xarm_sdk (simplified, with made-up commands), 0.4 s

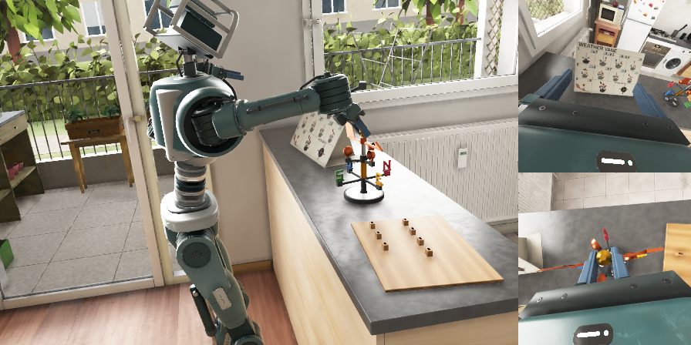R 546 -62 227, 60 7 -80, 10 -99 0, 24. L 271 555 371, 96 -7 -29, -7 -100 0, 110. Base. Camera -75 -1347 612, 19 92 -33, 97 -23 -9
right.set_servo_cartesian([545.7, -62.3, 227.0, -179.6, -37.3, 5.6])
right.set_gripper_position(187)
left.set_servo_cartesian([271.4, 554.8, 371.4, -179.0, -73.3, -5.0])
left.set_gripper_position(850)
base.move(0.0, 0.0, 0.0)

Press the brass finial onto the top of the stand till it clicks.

right.set_servo_cartesian([545.6, -63.1, 212.8, -180.0, -35.1, 5.8])
right.set_gripper_position(1)
left.set_servo_cartesian([274.7, 554.7, 371.1, -179.0, -73.1, -5.0])
